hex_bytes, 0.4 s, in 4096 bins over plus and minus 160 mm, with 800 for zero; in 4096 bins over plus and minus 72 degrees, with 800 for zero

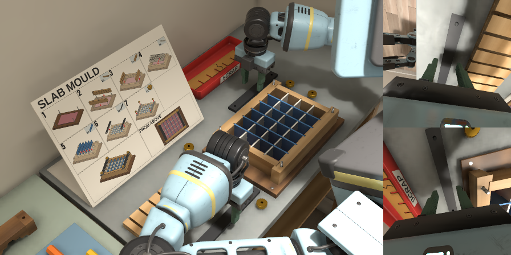R 162 928 1134, 0 100 0, 76 0 -65, 44. L 57 930 664, 1 100 0, -76 1 66, 44. Base. Camera 971, -2 70 71, 100 2 0

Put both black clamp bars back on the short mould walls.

8807F794980680C80099578480794780080080098F800800800
